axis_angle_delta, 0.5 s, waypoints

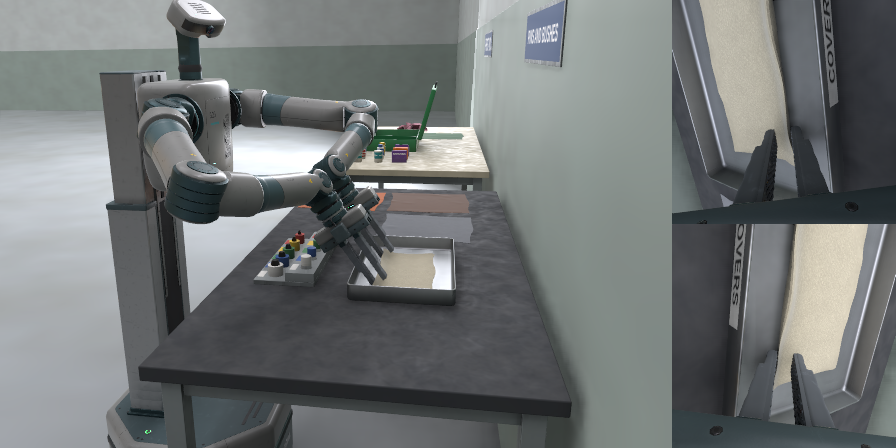R 607 -306 27, 57 -1 -82, 82 -1 57, 18. L 608 -104 27, 58 -1 -82, -82 1 -58, 18. Base. Camera 737 -1613 534, -16 95 -28, 99 17 -1

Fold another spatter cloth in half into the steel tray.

right position: -1.3 0.0 0.7; rotation: 0.21 0.97 -0.07 0.7
left position: -1.2 -0.1 0.8; rotation: -0.28 -0.41 0.87 0.4
base: 0.0 -0.1 0.0
